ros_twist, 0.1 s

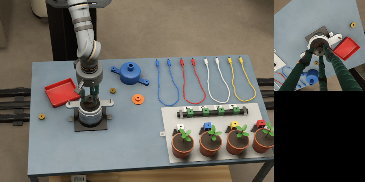R 628 90 158, 0 0 -100, 24 -97 0, 39. Camera 1650 99 1634, -58 10 -81, 7 99 7

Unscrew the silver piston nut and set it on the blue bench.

twist: {linear: {x: -0.001, y: -0.003, z: -0.004}, angular: {x: 0.00, y: 0.00, z: 0.00}}
gripper: {position: 0.022}
